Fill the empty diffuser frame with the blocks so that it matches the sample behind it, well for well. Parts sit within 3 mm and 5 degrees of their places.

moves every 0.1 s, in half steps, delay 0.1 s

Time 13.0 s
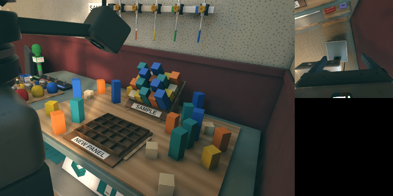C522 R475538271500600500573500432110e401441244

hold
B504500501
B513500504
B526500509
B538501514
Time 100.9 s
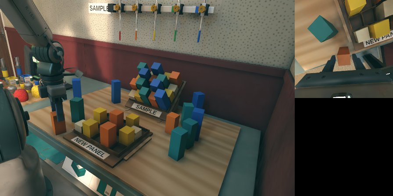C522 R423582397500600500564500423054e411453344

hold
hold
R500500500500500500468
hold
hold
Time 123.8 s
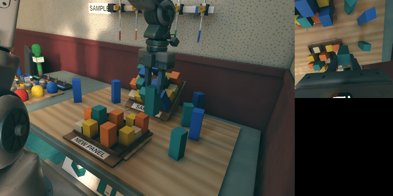C522 R505548392501600500578499437037e443448344

R412496514500490500500
R430512511498492501500
R458526507
R485532503501498502500
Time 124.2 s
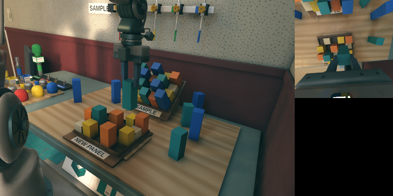C522 R486547395500600500582500443037e438445334

R498526501
R502512499
R500504500
R500500500
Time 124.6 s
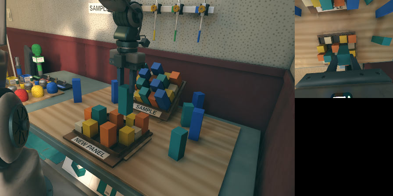C522 R484552395500600500583500444037e438446337

hold
hold
R500526500e492508524
R500556500
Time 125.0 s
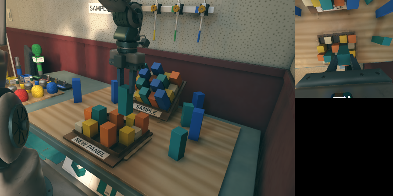C522 R484552395500600501583501444037e438446337

R501576502
R500578500
R500564500
R500546500
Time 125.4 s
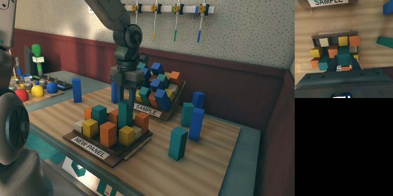C522 R484568395500600500583500444037e437450348

R500534500
R499526498
R500516500
hold
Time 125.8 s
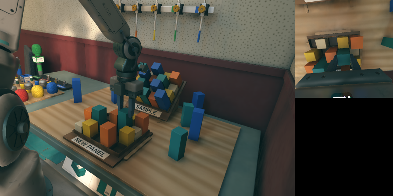C522 R484575395500600500583500444037e439453353

hold
R500504500500500500517
hold
hold
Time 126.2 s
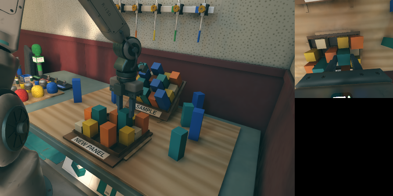C522 R484575395500600500583500444054e439453354

hold
R502486499
R502468499
R513454491500502500500
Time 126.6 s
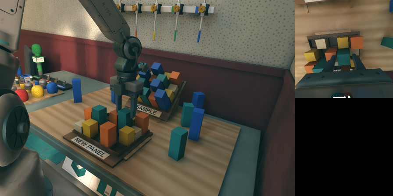C522 R484574395500600500583500444054e439453353

R537454480500504500500
R562462467500508500500
R578476459500510500500e524498496
R588488452499512498500e529506507
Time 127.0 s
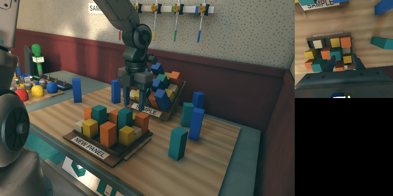C522 R494565390500600501580500440054e441450347

R590498451499512498500e539510515
R593504451500512500500e546514517
R590508451500510500500
R585512454500510500500
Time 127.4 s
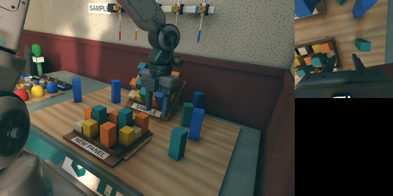C522 R513565380500600500575500434054e449451349

R576516458500510500500
R562518467499508498500
R541520479
R522518490500502500500
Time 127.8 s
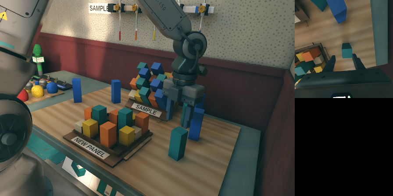C522 R528568372500600500571500429054e459455353

R509512496500502500500
R502506499
hold
hold
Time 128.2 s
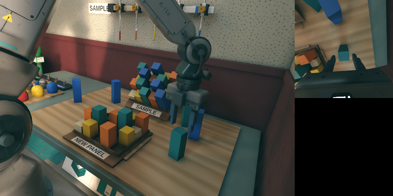C522 R529570371500600500570500429054e462457355

hold
R499512498
R497526499
R497532499
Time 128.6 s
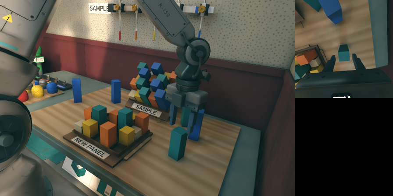C522 R529572371500600500570500429054e462457355

R500528500
R499518498
hold
hold
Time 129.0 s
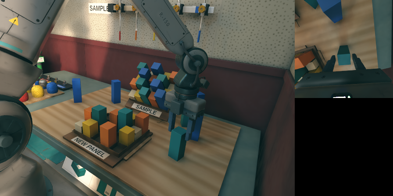C522 R529577371500600500570500429054e465459357

R501500502500500500468
R501500502
hold
hold
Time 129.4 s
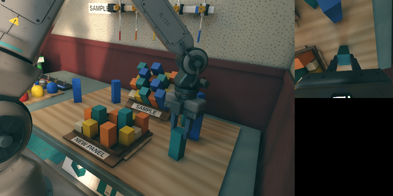C522 R529577371500600500570500429037e465460358

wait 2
R487478502500498500500
R470454506e460472477
R444436509500496500500e437460461
R420434514500492500500e427454443
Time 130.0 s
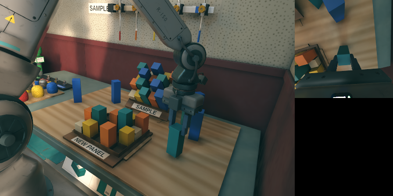C522 R526572372500600500571500429037e461457355

R406436515500492500500e427452429
R402440516500492500500
R399446518499492503500
R397448519499490503500
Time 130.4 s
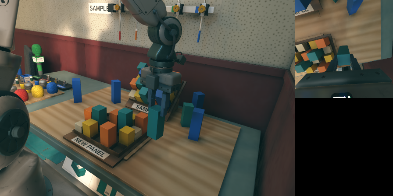C522 R508559375501600500575499433037e446447340

R397452519500490500500
R394454519500490500500
R394460519499492503500
R397464519499492503500
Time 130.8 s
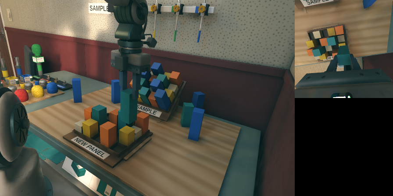C522 R485548379501600500579499439037e443441319

R408476517500492500500
R424488516500494500500
R452508511501496502500
R479524505
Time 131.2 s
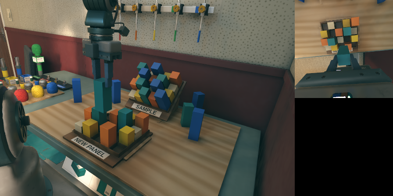C522 R466543382501600500583499444037e446440309

R494522502
R500512500
hold
hold
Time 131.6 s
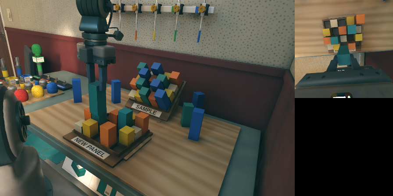C522 R463547383500600500583500444037e444440311

hold
R500522500
R500548500
R498570501
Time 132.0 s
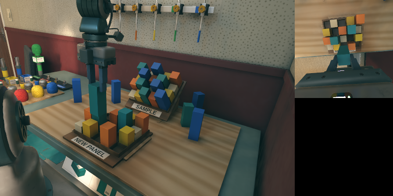C522 R463550383500600500583500444037e442441315

R498578501
R500576500
R502566499e471518571
R502550499
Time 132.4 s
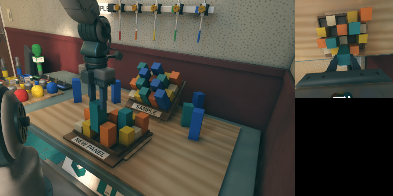C522 R463564383500600500583500444037e437443327

R500536500
R500528500
R500522500
R500512500
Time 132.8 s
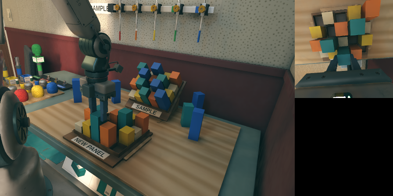C522 R463573383500600500583500444037e434445337

R500504500
hold
hold
R499504498500500500517
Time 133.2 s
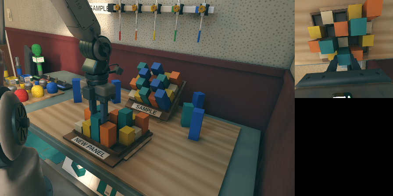C522 R463575383500600500583500444037e434446338

hold
hold
hold
R503486501500498500500
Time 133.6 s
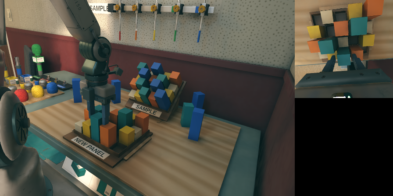C522 R463575383500600500583500444054e434446338

R507462503
R522442511500496500500
R552434523500490500500
R578442536500484500500
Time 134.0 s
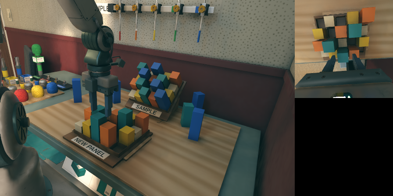C522 R466566384500600500584500446054e435444333

R593458543500482500500
R598472544500480500500
R602482547499480498500
R602490547499480498500
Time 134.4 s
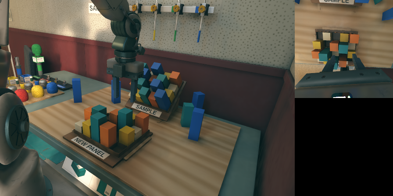C522 R486558394500600500591500459054e439446338

R602494547500480500500e535538576
R603498548500480500500
R603504548502480499500
R602508547502480499500
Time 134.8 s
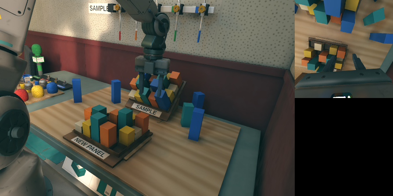C522 R508557404499600499596500472054e447454354

R602510547502480499500
R602516547499480498500
R599522546499480498500
R595528544502480499500
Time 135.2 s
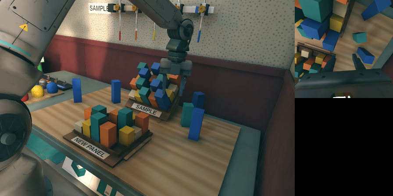C522 R529560414500600499599500487054e461465366

R586532541502482499500
R566536530502486499500
R541538521502492499500e532546522
R518530509
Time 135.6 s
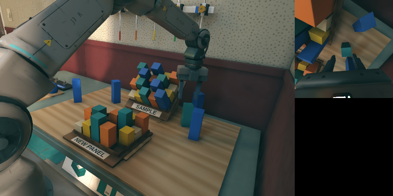C522 R546567422499600500600501499054e477479373

R505516504
R500506500
hold
R500500500
